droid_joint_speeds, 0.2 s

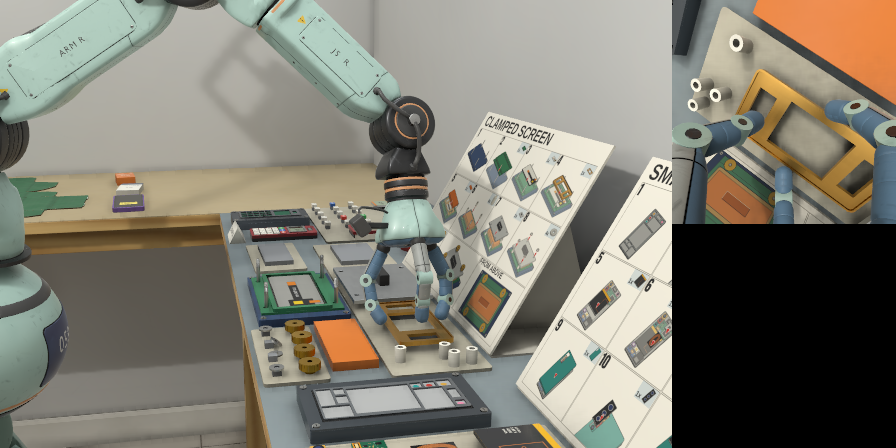R joints 11 41 84 -26 46 -82, 549 -192 38, 0 -34 -94, 0 94 -34, 67, tips 0 -28 147, 42 24 147, -42 24 146. Torso joints 274. Base. Camera 250 -1191 410, 18 95 -24, 98 -19 -1

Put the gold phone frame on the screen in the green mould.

[0.00, 0.00, 0.00, 0.00, 0.00, 0.00, 0.55, 0.000, 0.013, 0.000, 0.000, 0.000, 0.000, 0.000, 0.000, 0.000, 0.000, 0.000, 0.000, 0.00]
